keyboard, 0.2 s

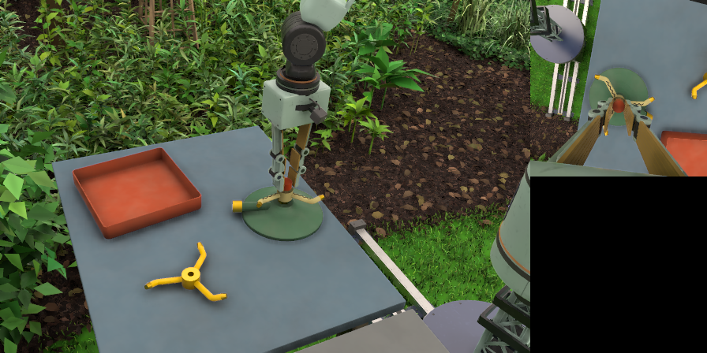R 102 725 987, 0 100 0, -87 0 -50, 27. Base. Camera 833, 4 59 81, 100 -7 0

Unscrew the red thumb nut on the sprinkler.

> q18 x27
